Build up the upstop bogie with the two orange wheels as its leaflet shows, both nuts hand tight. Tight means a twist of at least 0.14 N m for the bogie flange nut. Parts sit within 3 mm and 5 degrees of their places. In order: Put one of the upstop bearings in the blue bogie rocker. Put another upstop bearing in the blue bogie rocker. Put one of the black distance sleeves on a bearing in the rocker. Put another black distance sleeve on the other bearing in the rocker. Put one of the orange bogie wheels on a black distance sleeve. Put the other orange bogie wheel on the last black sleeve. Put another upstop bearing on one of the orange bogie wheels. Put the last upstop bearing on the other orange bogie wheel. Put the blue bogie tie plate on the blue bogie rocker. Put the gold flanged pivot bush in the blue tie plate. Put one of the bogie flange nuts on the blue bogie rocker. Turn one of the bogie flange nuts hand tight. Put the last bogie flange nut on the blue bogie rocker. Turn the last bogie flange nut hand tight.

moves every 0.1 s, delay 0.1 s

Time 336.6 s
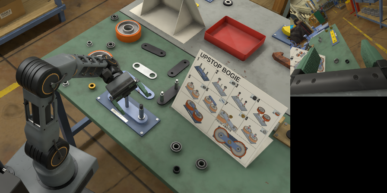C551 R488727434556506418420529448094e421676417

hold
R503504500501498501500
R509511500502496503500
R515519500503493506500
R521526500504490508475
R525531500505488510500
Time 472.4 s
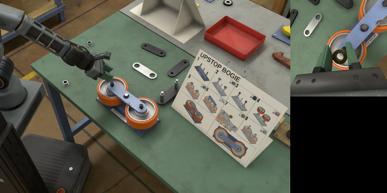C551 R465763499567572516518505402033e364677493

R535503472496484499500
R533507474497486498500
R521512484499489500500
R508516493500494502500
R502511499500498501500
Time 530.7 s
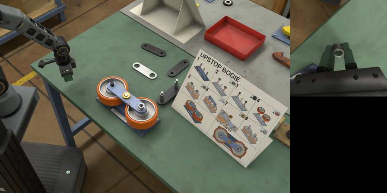C551 R413788520500600500474500596023e359677494

R542480484500511500500
R543480484499510499500
R543480484499509499500
R542480484500509500500
R542480484500508500500
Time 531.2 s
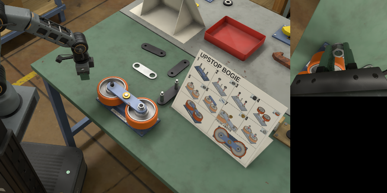C551 R436776511500600500492500600023e367680492

R543480484500507500500
R542481484500507499500
R539486485499506499500
R534492486499505500500
R522503492500503500500
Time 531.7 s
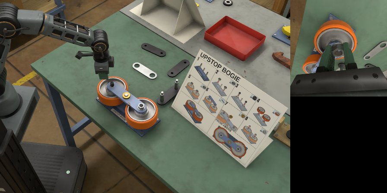C551 R456768503500600500504500600023e380686490

R509511497
R502509499
R500503500
hold
hold
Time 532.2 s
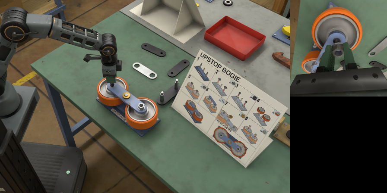C551 R460771502500600500505500600023e383688490

R500501500
R500503499
R499504498
R499504497
R500505498
R500505499
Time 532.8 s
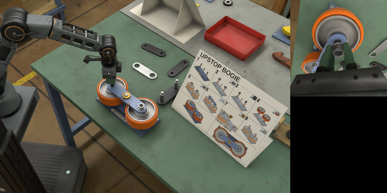C551 R460773501500600500505500600023e383688490

R500505500
R499505500
R500506500
R499507500
R499506500
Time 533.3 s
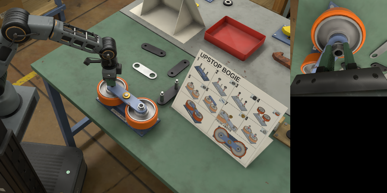C551 R460776501500600500505500600023e384689490

R499504500
R498505500
hold
R500500500500500500500
R499500500
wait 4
R498500500500521500500
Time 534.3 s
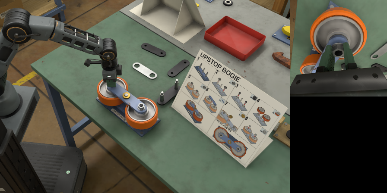C551 R460776501500600500505500600023e385689490

R498500500500543500500
R498500500501550500500
R499500500501550500500
R499500500501551500500
R499500500501551500500
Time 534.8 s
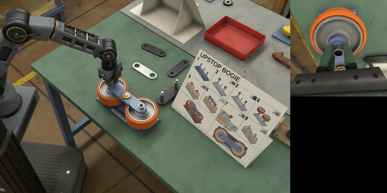C551 R460777500500600500575500566023e385689490

R499500501501550500500
R499500501501551500500
R499500501501550500500
R500500501501551499500
R500500501501551499500
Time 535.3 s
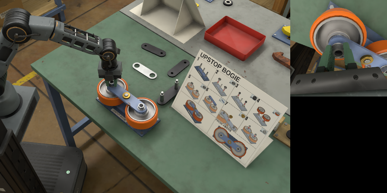C551 R460777500500600500594500467023e384689490

R500500501501550499500
R500500500501550499500
R500500500501547499500
R500500500500529500500
R500500500500510500500
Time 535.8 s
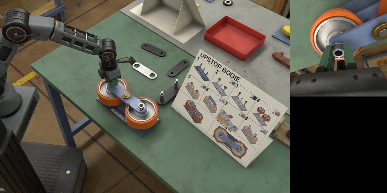C551 R460777501501600500539499408023e384689490

hold
hold
R500500500500500500512
hold
hold
hold
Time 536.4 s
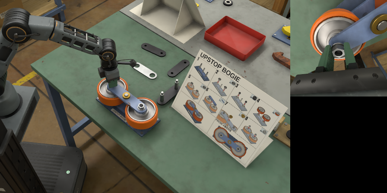C551 R460777501501600500538499407035e384689490

hold
hold
R500500500500487500500
R500500500500466500500
R500500500500452500500
R500500500500449500500
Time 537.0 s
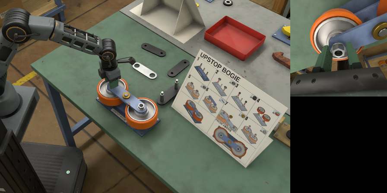C551 R460777500501600500574500432035e384689490

R500500500500447500500
R500500500500448500500
R500500500500447500500
R500500500499448500500
R500500500499447500500
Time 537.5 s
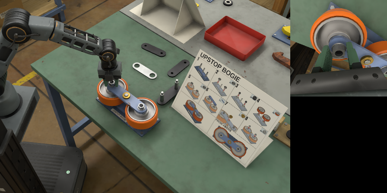C551 R460777500500600500597500526035e384689490

R500500501500447500500
R500500500500448500500
R500500500500448500500
R500500500500448500500
R500500500499447500500
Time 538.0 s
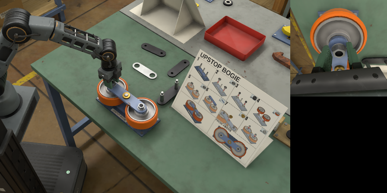C551 R460777501500600500539500592035e385689490

R500500500499448500500
R500500500500448500500
R500500500500448500500
R500499500499447500500
R500499500499447500500
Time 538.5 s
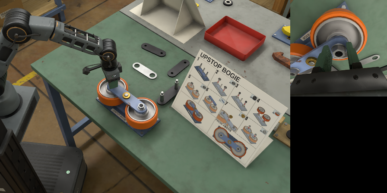C551 R460777500500600500443500582035e385689490

R500500500500448500500
R500500500500448500500
R500500500499447500500
R500500500499448500500
R500500500500448500500
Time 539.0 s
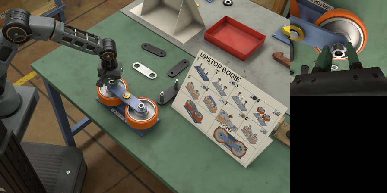C551 R460777501500600499401500485035e384689490

R500500500500448500500
R500500500500448500500
R500500500500460500500
R500500500500482500500
R500500500500495500500
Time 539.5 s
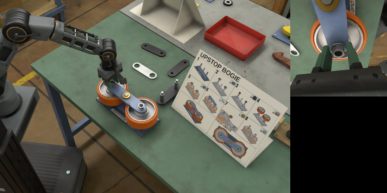C551 R460777501500600500439500421035e384689490

hold
R500500500500500500485
hold
hold
hold
hold
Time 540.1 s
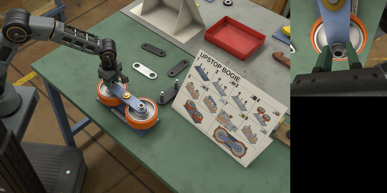C551 R460777501500600500440500420026e384689490

hold
hold
hold
R500500500500512500496
R500500500500534500500
R500500500500548500500
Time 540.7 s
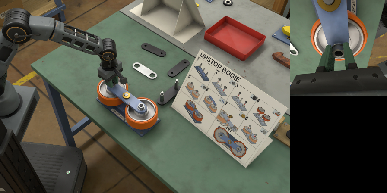C551 R460777501500600500416500445024e385689490

R500500500500551500500
R500500500500552500500
R499500500500553500500
R499500500500553500500
R499500500501552500500
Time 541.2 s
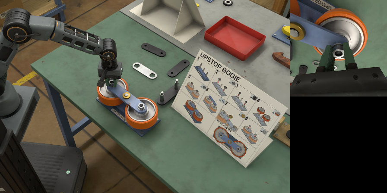C551 R460777501500600499405500531024e385689490

R499500500501553500500
R499500500500553500500
R499500500500552500500
R499500500501552500500
R499500500501552500500
